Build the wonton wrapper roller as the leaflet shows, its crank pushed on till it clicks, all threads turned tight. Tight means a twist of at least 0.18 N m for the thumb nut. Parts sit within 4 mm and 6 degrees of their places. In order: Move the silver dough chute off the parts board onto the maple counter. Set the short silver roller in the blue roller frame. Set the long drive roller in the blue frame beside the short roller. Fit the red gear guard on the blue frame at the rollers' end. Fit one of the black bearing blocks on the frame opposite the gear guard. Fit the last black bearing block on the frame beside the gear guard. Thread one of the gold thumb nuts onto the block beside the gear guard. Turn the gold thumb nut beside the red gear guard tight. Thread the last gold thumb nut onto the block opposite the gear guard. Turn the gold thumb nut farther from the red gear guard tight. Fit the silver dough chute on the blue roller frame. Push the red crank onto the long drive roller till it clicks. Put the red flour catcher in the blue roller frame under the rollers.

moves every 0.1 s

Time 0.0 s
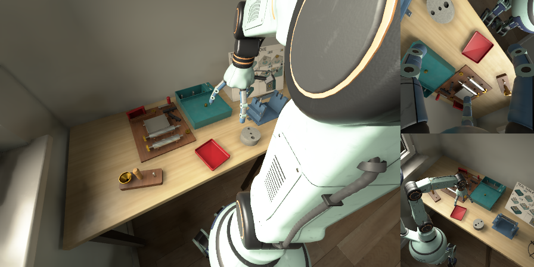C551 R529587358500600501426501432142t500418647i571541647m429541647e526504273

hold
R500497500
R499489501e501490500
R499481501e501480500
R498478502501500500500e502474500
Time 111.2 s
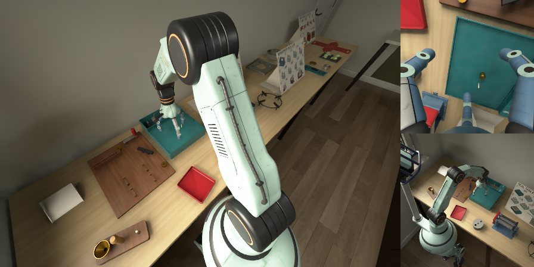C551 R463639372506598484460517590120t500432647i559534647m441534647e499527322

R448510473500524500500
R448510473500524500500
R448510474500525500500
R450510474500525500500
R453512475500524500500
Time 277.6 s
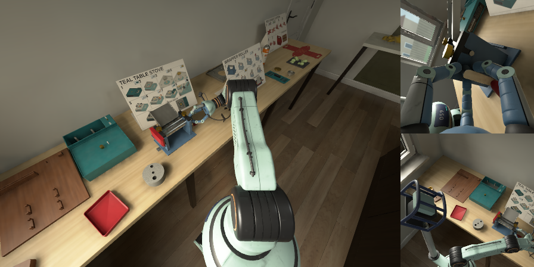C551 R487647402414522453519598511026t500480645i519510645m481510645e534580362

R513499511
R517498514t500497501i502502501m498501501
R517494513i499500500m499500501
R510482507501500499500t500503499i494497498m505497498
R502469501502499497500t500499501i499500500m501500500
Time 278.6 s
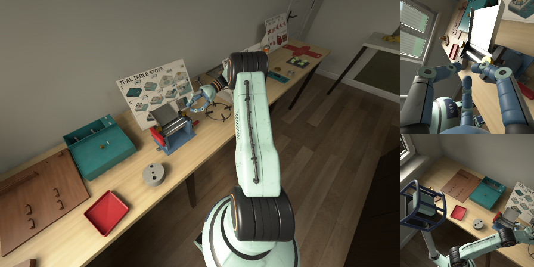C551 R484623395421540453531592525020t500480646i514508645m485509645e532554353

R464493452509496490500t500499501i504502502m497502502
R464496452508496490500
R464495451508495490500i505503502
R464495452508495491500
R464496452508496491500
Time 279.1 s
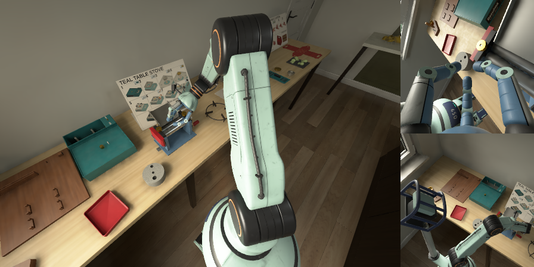C551 R464621369433560455544580541025t500479647i518510647m483510647e518530333

R464496451509496490500m499500500
R465495452509496490500
R464496452508497491500
R464497452508497491500
R465499453508496491500
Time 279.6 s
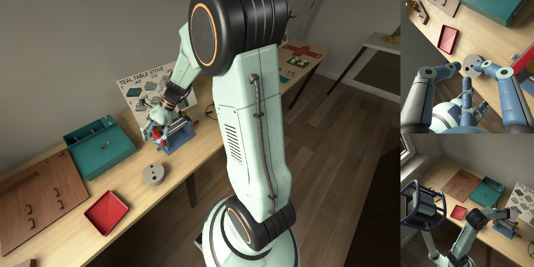C551 R445620343449577463554563556026t500479647i518511647m482510647e509516310

R465501453508496491500
R464503452509496491500
R464504451509496490500
R464505452508496490500
R463506452508496491500
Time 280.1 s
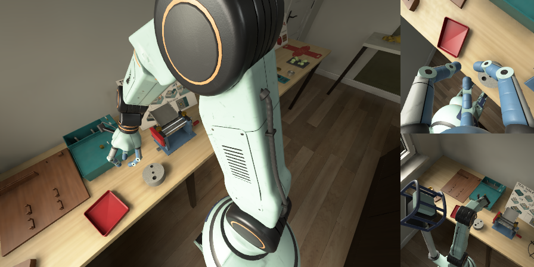C551 R425622317467590473559542569026t500479647i518511647m482510647e503512295

R464506452509497491500
R465505453509497491500
R463505452509496491500
R463507452508496491500
R464508452508497491500
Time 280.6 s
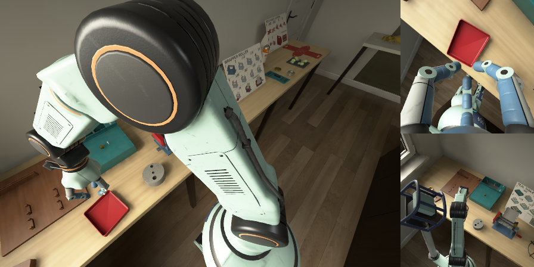C551 R405626291485598487560519578026t500479647i518511647m482510647e488516286

R466513454508497491500
R470525460508497492500
R477538470507498493500
R487546483504498496500
R496546494502499498500
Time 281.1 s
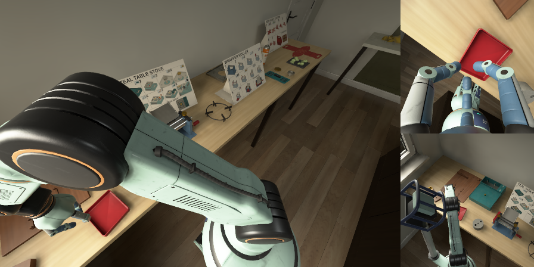C551 R394641275498600498557503582026t500479647i518511647m482510647e467530277

R500540499501499499500
R500531500501500499500
R500524500
R500516500
R501507500
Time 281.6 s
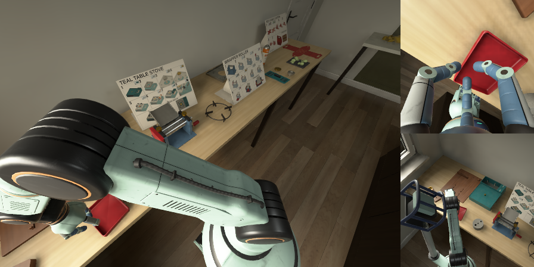C551 R393658275500600500557500582026t500479647i518511647m482510647e459539276

hold
R500500500
hold
R500502501
R499507501501499500500
R498512501
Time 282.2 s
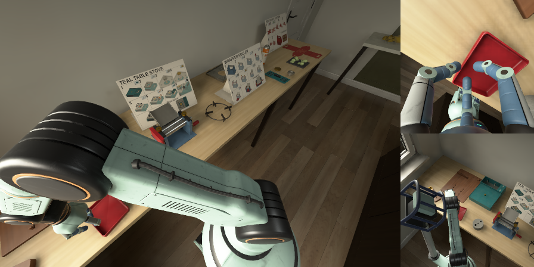C551 R393659275500600500557500582026t500479647i518511647m482510647e458539276

R498515501
R498515501
R499513501
R500511500
R500508500
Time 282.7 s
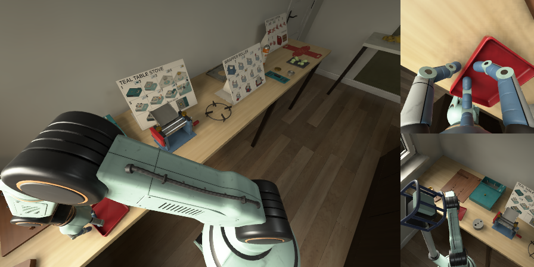C551 R393667275500600500557499582026t500479647i518511647m482510647e455544276

R500506500
hold
hold
Rt500505500i496497500m504498500
hold
Rt500505500i495497500m504498500
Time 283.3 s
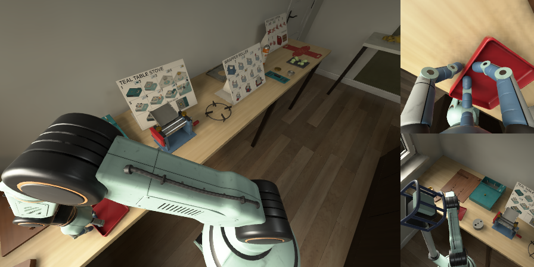C551 R392668275500600501557500582019t500483647i515509647m484509647e455545276

Rt500505500i495498500m505497500
Rt500505500i495498500
Rt500505500i495497500m505497500
Rt500500499i496497500m505497500
Ri496497500m505497500
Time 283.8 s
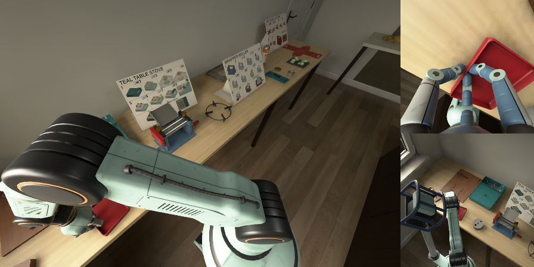C551 R392668275500600501557500582006t500488647i509505647m490505647e455545276

Ri495497500m505497500
Rt500502499i496498498m504498498
Rt500514494i484491488m517491488
Rt500524486i473484475m528484475
Rt500527482i468482469m532482469
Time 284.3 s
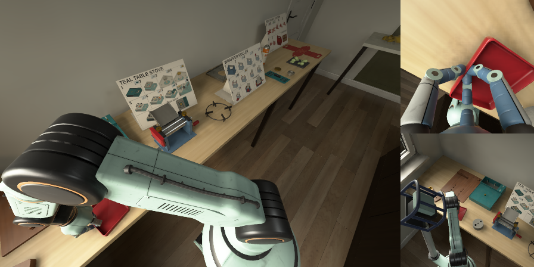C551 R393668275500600500557499582000t500490645i505503645m495503645e455545276

Ri469482470
hold
hold
R500495500
R500488500500499500500
R500483500499498500500
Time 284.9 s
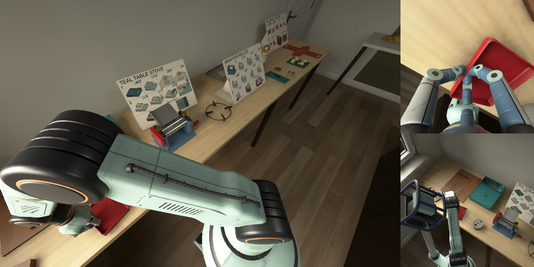C551 R392665275500600500556500583000t500491645i505503645m495503645e456543276

R501479500499497500500
R503472501499496500500
R508467503499494500500
R525469509499490501500
R541475516500487502500
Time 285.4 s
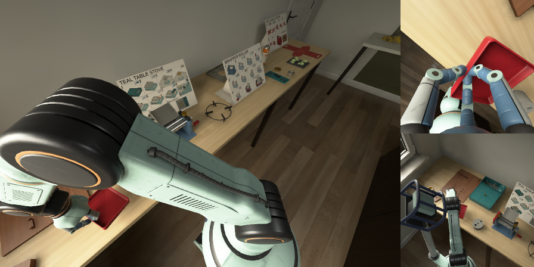C551 R400650278498600498544502590000t500491645i505503645m495503645e465532278

R552485520500486502500
R555494520500487501500
R556498520500487501500
R555498520499487501500
R555498521499486501500
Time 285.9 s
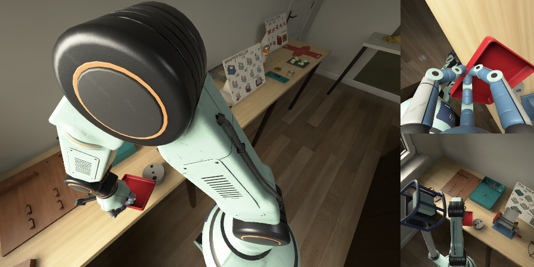C551 R430646289495600497520504598000t500491645i505503645m495503645e485517283

R556498521500486501500
R555498520500487501500
R555498521500487501500
R552499525501486501500
R550500530501486501500
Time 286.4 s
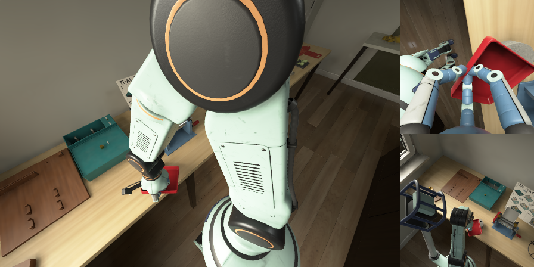C551 R457646299492600496497504600000t500491645i505503645m495503645e504509286

R545502537502487501500
R539503542503487501500
R535504547503487500500
R533504549504488500500
R532504550504488500500
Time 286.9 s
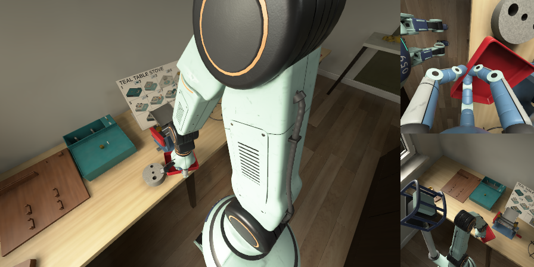C551 R481648325490600498471499596000t500491645i505503645m495503645e512509292

R532505550504488500500
R532508550505486500500
R530512547505484500500
R520519533506483499500
R509524519507483498500
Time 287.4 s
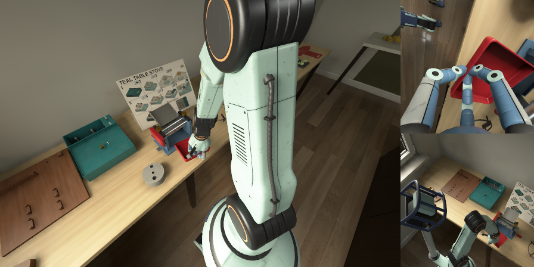C551 R495654346490599504445491583000t500491645i505503645m495503645e514513307

R499523512506486498500
R494519509504490499500
R492514508503493499500
R493509507502496499500
R496504505
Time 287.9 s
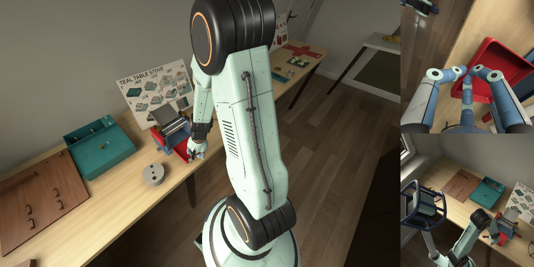C551 R493663351492599508433489574000t500491644i505503645m495503645e509519316

R498501502
hold
hold
hold
R499501502502499501500
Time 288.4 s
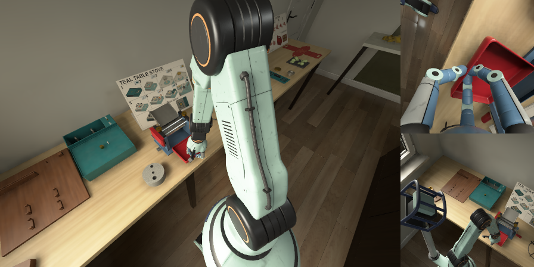C551 R492663351492599509433488574000t500491644i505503645m495503645e509520317

R498502503503499502500
R497503504503499502500
R497503504503500501500
R498502504503500501500
R497501504
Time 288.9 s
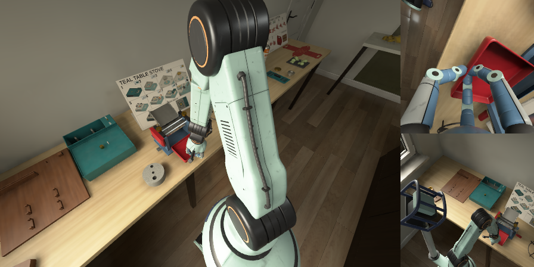C551 R491664353489599513433483572000t500491644i505503645m495503645e508521318

R497500504
R496500505
R496500505
R496500504
R496499504
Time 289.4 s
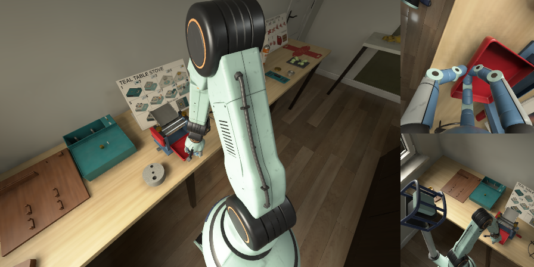C551 R489665356489598514433482572000t500491644i505503645m495503645e507522319

R495499504
R496499505
R497500503
R499500501
hold
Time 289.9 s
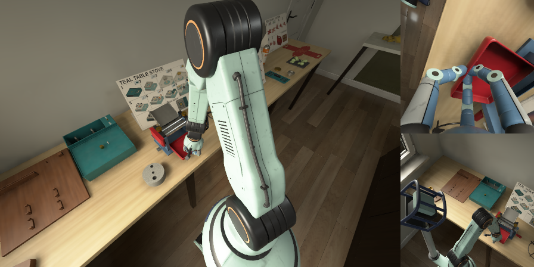C551 R488665357489598514433482572000t500491644i505503645m495503645e506522319

hold
R498499503
R495499506
R492500508
R491500509
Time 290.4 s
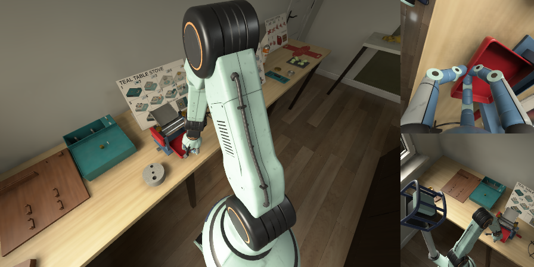C551 R486665360489598514433482572000t500491644i505503645m495503645e506523320

R489500511501500501500
R488500513
R487500514
R487500513
R487500513500500500500
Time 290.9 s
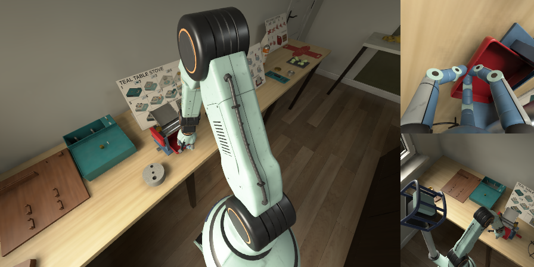C551 R479665367488598514433482572000t500491644i505503645m495503645e503525322

R488500512500500499500
R490501511
R492501509500500500500
R494501506
R495500504499500500500t500524484
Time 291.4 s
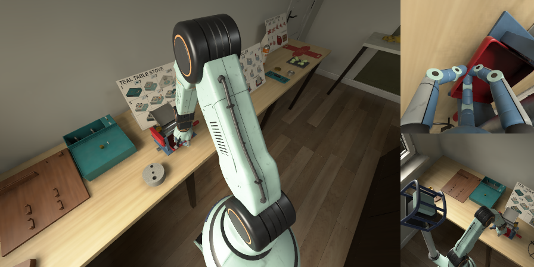C551 R474665372489598514433483572000t500491644i505503645m495503645e500528325

R498500502t500518489i477486480m523486480
Rt500504497i494496494m506496494
R500500501t500494502i508504501m492504501
Rt500493502i509504501m491504501
Rt500493502
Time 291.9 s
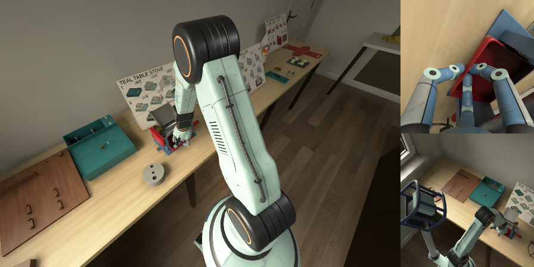C551 R474666372489599513433483572012t500485646i512507646m488507646e500529325

Rt500497501
hold
Rt500501500
R499499501501500501500
R497498502503500503500
R496498503504500505500
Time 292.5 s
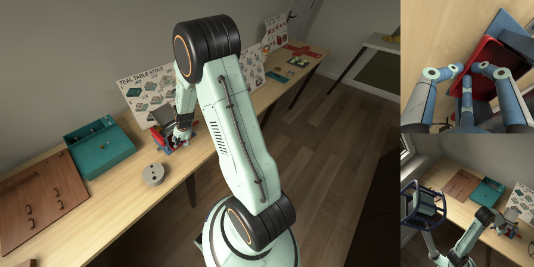C551 R473665373487598515433481572017t500483647i514508646m486508646e501528325

R496498505505500506500
R496498505505500505500
R497498504504500504500
R497499502503499503500
R498499502502500502500
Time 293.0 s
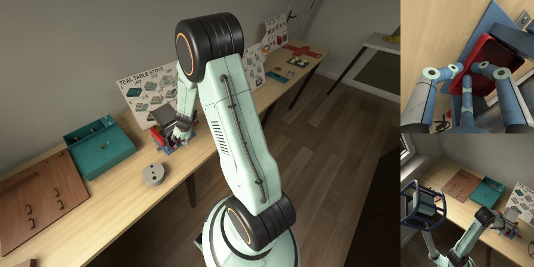C551 R471664375480595523435470570017t500483647i514508646m486508646e502528325

R499499501501500501500
hold
hold
hold
Rt500495499i504503500m496503500
R501499500t500494499
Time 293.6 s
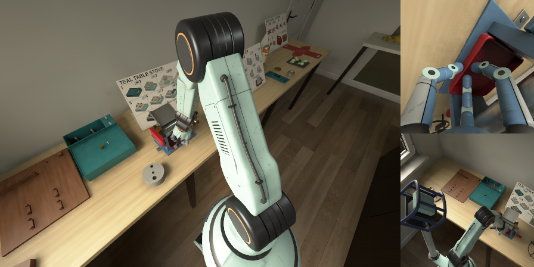C551 R471664376479595523435468569019t500482647i515508646m485508646e502527324

R501497499t500496500m497502500
R501495498
R501493499t500501500
R501491499t500501500
R502489499
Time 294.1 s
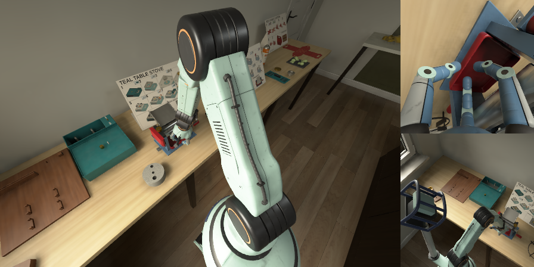C551 R472661375479595523435468569026t500479646i518511646m482510646e503525322

R503487498
R505484495
R508481491
R512475488
R515471485
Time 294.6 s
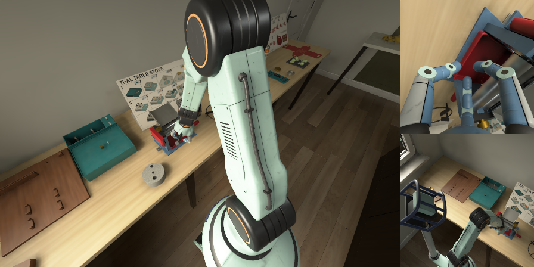C551 R475651371479595524435468569026t500479646i518511646m482510646e508518314

R515470484
R514472486
R512477489
R509482491
R506487493
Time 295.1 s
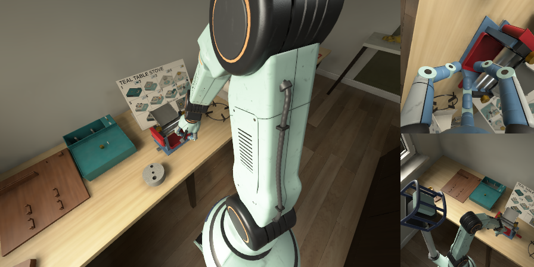C551 R482637364478595524435468569026t500479646i518511646m482510646e516510299

R505490495
R503494497
hold
hold
hold
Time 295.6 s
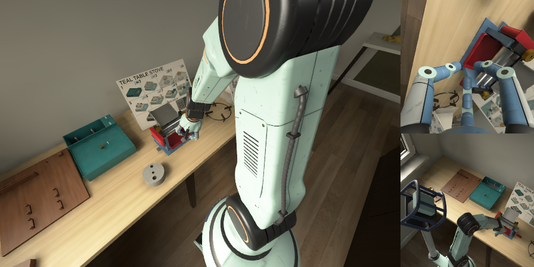C551 R483634363479595523435468569026t500479646i518511646m482510646e518508296

hold
hold
hold
hold
hold
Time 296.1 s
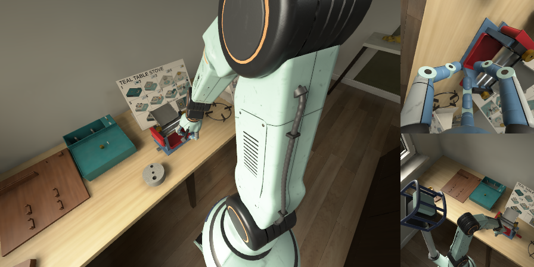C551 R483634363479595523435468569026t500479646i518511646m482510646e518508296

hold
hold
hold
hold
hold
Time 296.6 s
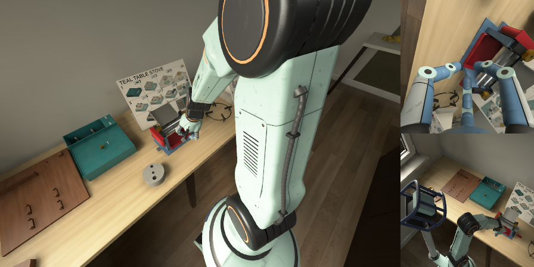C551 R483634363479595523435468569026t500479646i518511646m482510646e518508296

done
